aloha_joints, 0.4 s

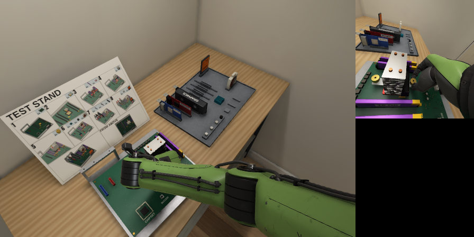R joints 8 35 58 -92 148, 312 -573 57, 10 -28 -96, -91 -41 2, 2, tips 9 35 125, 20 60 126, 6 45 70, -10 41 63. Torso joints 898. Base. Camera 273 -237 730, -1 -63 -78, -100 2 0
[0.144, 0.604, 1.006, -1.611, 2.585, 0.03, 0.009, 0.035, 0.125, 0.020, 0.060, 0.126, 0.006, 0.045, 0.070, -0.010, 0.041, 0.063, 0.898, 0.000, 0.000, 0.000]

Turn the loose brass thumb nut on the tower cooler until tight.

[0.147, 0.605, 1.001, -1.607, 2.583, 0.00, 0.016, 0.033, 0.124, 0.015, 0.064, 0.125, 0.006, 0.045, 0.069, -0.010, 0.041, 0.063, 0.898, 0.000, 0.000, 0.000]
